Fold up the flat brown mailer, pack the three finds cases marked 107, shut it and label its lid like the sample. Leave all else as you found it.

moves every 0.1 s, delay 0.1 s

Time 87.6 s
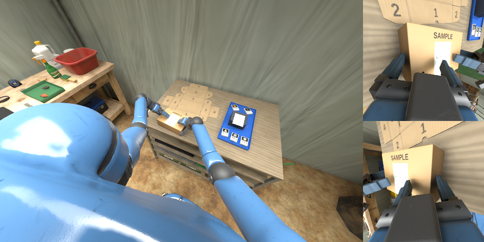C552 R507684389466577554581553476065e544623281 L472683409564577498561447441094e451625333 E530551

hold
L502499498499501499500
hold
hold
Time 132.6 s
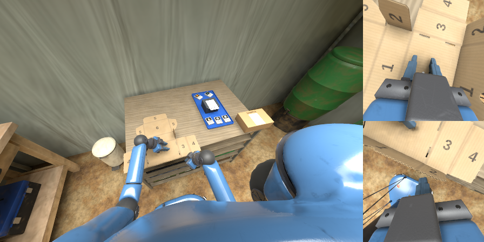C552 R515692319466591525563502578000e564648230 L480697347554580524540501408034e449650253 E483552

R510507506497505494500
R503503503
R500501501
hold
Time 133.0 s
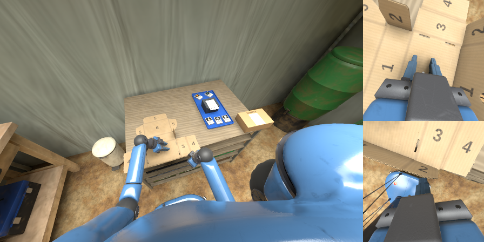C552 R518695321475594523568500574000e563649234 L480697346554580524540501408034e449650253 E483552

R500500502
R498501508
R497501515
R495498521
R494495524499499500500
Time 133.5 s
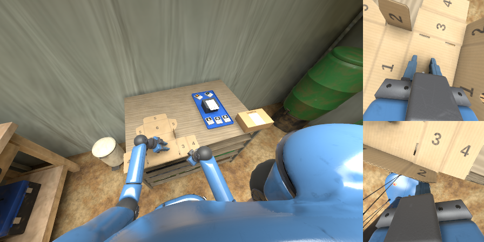C552 R518695324475594523568500574000e561650237 L480697347554580524540501408034e449650253 E483552

R490493525499493500500
R486494522500486500500
R481494518500477500500
R477495513500471500500
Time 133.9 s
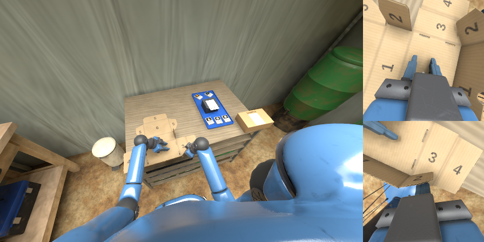C552 R513693334473594520559500581000e556653249 L480697346554580524540501408034e449650252 E483552

R474496508500468500500
R473498501500467500500
R475501494500467500500
R477503488500469500500
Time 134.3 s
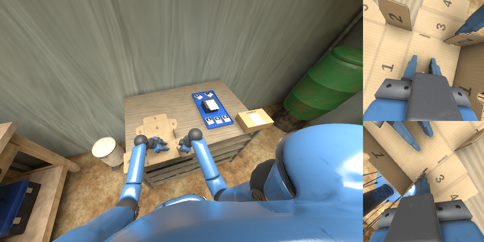C552 R502691337467594505515500599000e551653262 L480697346554580524540501408034e449650252 E483552

R481505482500476501500
R485507479500483501500
R491507481500491500500
R496506485500497500500
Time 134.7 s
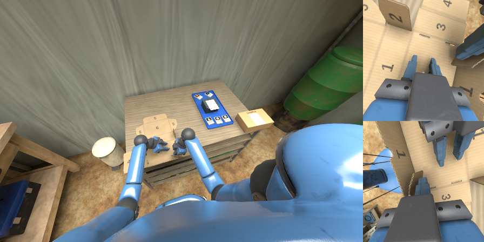C552 R494693329467594492477500597000e550653265 L480697346554580524540501408034e449650252 E483552

R499503492
R500500499
R503494507
R507486515499501501500 L501509497499501501500
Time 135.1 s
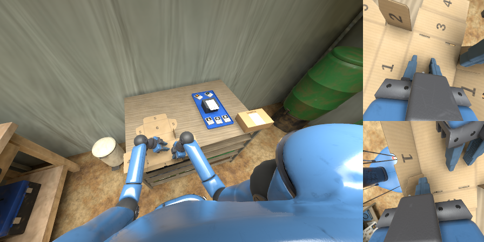C552 R493694325468594492474499597000e551653262 L480697346554580524540501408034e449650253 E483552

R511476519499505504500 L499501496498504502500
R512469520499510508500 L494492495496505502500
R510468516498514511500 L486484496493499499500
R504473509497515511500 L478480496488491495500
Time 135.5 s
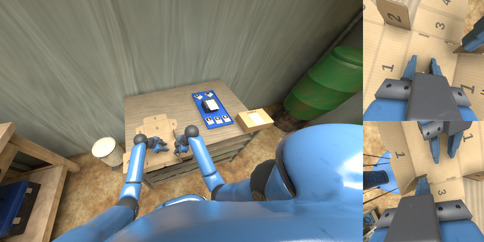C552 R497684332461592494482499598000e550653265 L478696345554582520536499407036e449649253 E483552

R488488500496508505500 L471484497484482492500
R470504495495499498500 L467489498481475490500
R455513493497493494500 L465494500480473489500
R446515491501490494500 L464496503480472488500
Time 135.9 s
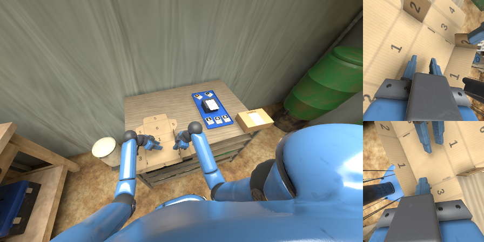C552 R492678334453588493493504600000e548653269 L466689344559579516557473422036e445649256 E483552

R442518489503488501500 L463497504480472488500
R443519488503488508500 L462497505481472488500
R452517488501491511500 L461498506481472487500
R464513491499494511500 L460500507481472486500
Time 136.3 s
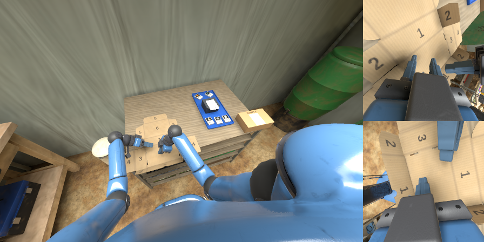C552 R467686329455588488477502597000e541651274 L450688345566573520574443465036e439647258 E483552

R480508495499496507500 L458503508481472485500
L457504508482473485500
L456504508482473484500
L457505508482474483500
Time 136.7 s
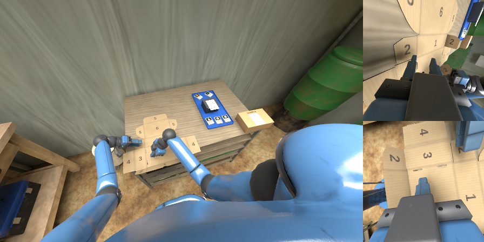C552 R457690326447583484470500595000e539651275 L431688348571564529562423515036e429644262 E483552

L464505506485478485500
L473504505489484489500
L485502503494491494500
hold
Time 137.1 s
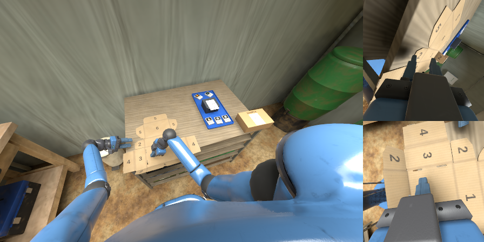C552 R457690326447583484470500596000e539651275 L415690351574555540533420550036e419638267 E483552

hold
L501500499
hold
hold
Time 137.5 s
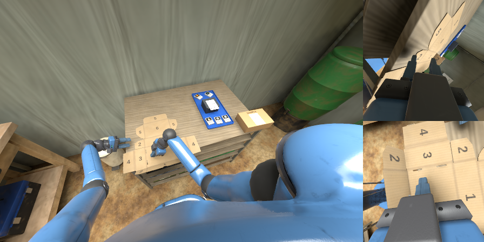C552 R457690326447583484470500596000e539651275 L414691352573554541530420552036e418638267 E483552

R499502499500501500540 L499500500499501500464
R498505497500501500540
R499507498500501500540
R500508499500501500540
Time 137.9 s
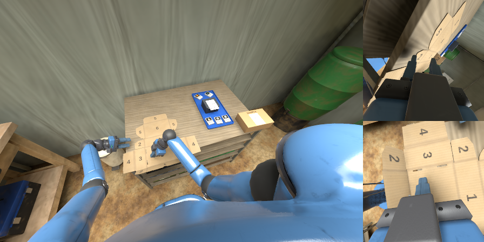C552 R457691326447583484471500596000e539651274 L414691352574555540530420552036e418637267 E483552

R500509499500500500540 L500501499
R500510499500500500540 L500503499
R500509500500500500540 L500505500
R500509500500500500540 L500506500
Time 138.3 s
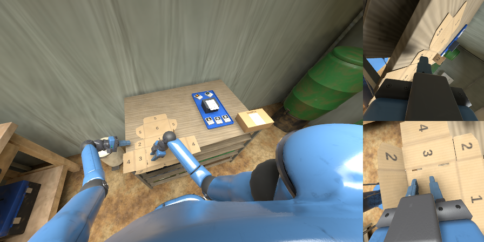C552 R457695326447583485472500596039e540651274 L414691351574555540531420552000e418637267 E483552

R500507500500500500527 L500507500
R500505500501500500500 L500508500
R500503499505500502500 L500506500
R501502499511500503500 L500505500
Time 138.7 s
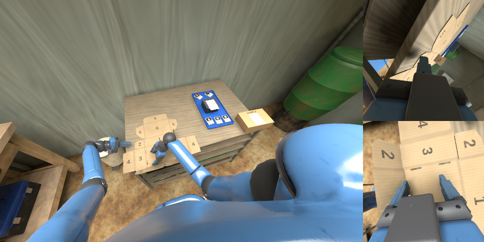C552 R456698326446583485472499596081e540651274 L414695351574554540530420552000e417636269 E483552

R501501498516500504500
R501501498518500505500
R501501498516500505500 L503501501
R501501499512500503500 L508503503
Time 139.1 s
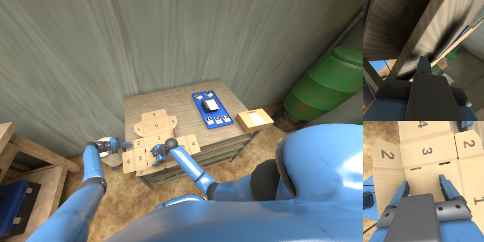C552 R457697325441581502473477593081e546653266 L414696352574554540531420552000e416636269 E483552

R500502500506500501500 L515503505
L520501507
R500503500501500500500 L520500506
L517498504
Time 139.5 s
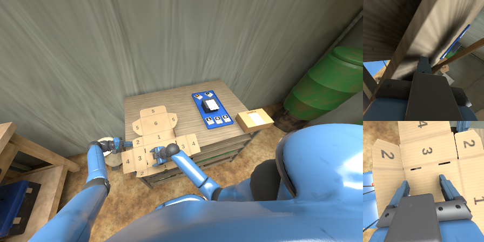C552 R457696325438578511474467590081e549653262 L420697353574555540531420552000e420638269 E483552

L511485499
L506473493
L503473491
L502478493
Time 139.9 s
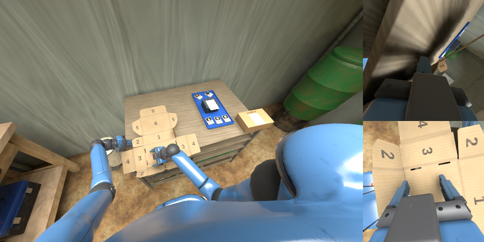C552 R457696325438578511474466590081e550653262 L425690353573555540531421552000e425642264 E483552

L505480496
R500503501499500499500 L509481499
R500504501495500498500 L512488503
R500504502490500497500 L515496507
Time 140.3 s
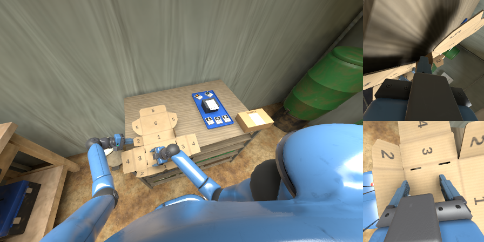C552 R457696325438578511474466590081e550653262 L428681351573555540531421553000e428644260 E483552

R500505502486500496500 L518507511
R499506502484500495500 L519515514
R499506502482500494500 L520521515
R499506502483500494500 L520523513
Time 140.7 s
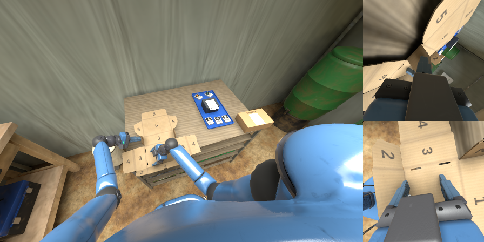C552 R457697325442582496472485595081e544653269 L435683355574555540531420552000e430644262 E483552

R500505501490500496500 L518519509
L515513505
L512510503
L509510503
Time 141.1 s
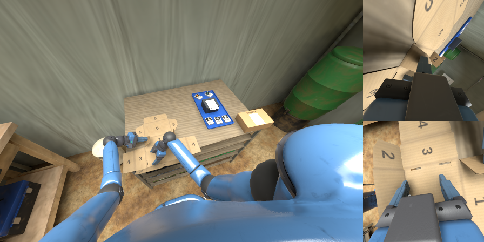C552 R457697326447583483472502596080e539651275 L442691359574554540530420552000e432643265 E483552

L507510503
L505509502
L503507501
L502504501
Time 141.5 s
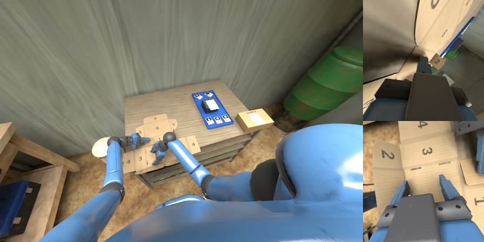C552 R457697326447583483472501596080e539651275 L446696360574555540531420552000e433643266 E483552

hold
L501502501
L498493500
L493483498
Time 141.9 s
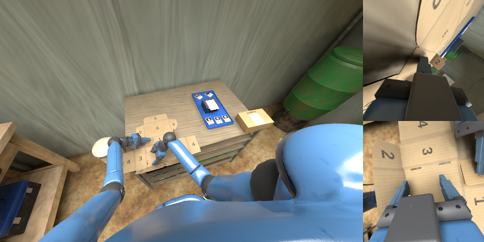C552 R457698326447583484472501596081e539651275 L446696361574554540531420552000e433643266 E483552

L479475494
L464473491
L452477489
R500504500498500499500 L448483489
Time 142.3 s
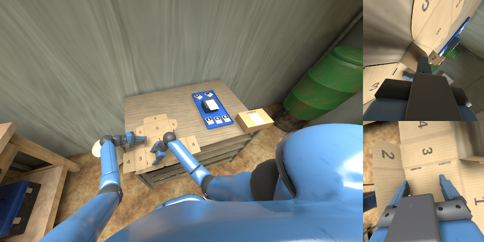C552 R456697326446583483472501596081e539651275 L437686358573555540531420552000e430643264 E483552

L467491493
L489497499
hold
hold
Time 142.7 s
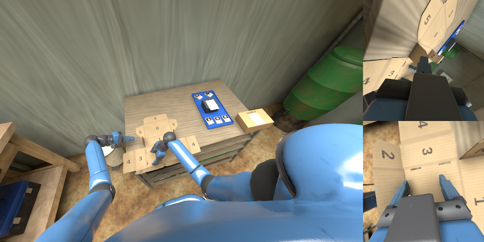C552 R457697326447583483472501596080e539651275 L423681354574554540530420552000e424641265 E483552

hold
L500501500
R500502499500500499460 L501499494502503504500
R500498499501500500460 L503494484504508510500
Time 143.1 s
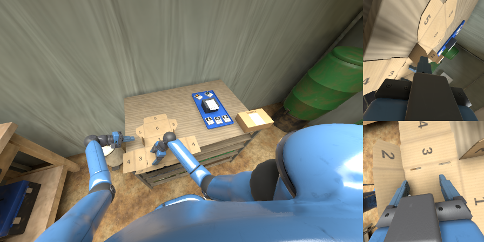C552 R457697326447583483472501596080e539651275 L423681354573555540532420552000e424641265 E483552

R499494504500503501460 L506492471506512517500
R497489512499509503500 L507494457507514523500
R497490520500510503466 L507499448507512526500
R499495525 L506505445506509526500
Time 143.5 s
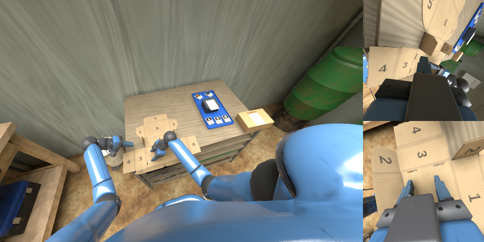C552 R456694329443581488480501598048e540651274 L425679339561572534562430536000e431647255 E483552

R504500525 L505511446505506525500
R511504520 L504515448504504523500
R512507512 L504517448503504522500
R508508505 L505518447503505523500
